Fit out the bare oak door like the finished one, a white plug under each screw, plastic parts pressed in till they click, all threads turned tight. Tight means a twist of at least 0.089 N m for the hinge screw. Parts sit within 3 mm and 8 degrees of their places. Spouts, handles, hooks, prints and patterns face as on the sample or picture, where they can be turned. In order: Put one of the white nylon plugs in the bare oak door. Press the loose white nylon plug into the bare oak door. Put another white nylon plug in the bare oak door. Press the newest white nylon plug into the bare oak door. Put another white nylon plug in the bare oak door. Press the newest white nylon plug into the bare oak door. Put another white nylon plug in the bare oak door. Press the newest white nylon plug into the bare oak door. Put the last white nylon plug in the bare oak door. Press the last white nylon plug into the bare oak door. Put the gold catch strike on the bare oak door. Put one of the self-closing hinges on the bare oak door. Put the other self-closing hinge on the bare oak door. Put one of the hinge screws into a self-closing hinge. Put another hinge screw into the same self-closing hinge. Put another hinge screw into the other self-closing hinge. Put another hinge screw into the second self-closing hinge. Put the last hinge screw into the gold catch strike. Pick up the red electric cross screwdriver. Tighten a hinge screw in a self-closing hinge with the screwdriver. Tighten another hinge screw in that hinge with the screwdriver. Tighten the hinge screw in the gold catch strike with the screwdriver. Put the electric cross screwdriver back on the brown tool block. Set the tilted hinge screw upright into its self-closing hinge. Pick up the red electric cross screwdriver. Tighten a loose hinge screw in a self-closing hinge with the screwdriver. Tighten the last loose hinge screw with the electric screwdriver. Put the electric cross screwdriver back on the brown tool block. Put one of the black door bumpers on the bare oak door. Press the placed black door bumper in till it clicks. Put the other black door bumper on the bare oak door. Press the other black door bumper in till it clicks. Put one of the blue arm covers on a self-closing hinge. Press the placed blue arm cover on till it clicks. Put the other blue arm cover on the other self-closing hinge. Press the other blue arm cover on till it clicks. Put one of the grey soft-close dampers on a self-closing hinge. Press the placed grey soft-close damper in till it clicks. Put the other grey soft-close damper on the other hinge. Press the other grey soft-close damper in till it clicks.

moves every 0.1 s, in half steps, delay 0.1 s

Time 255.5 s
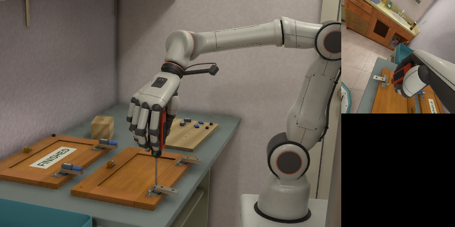C516 R493612568498600498444497418035t508539675i530591678m507599679r483587673l460590655e610539583

R502498502
hold
R500494500
R500484500
R500478502
R502480502
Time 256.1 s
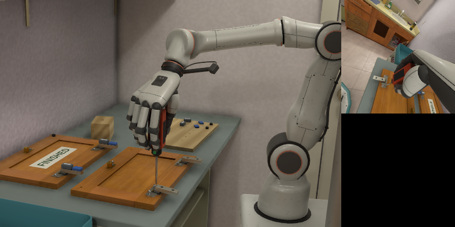C516 R493610568498600498444497418035t508539675i530591678m507599679r483587673l460590655e610539583

R500484500
hold
hold
hold
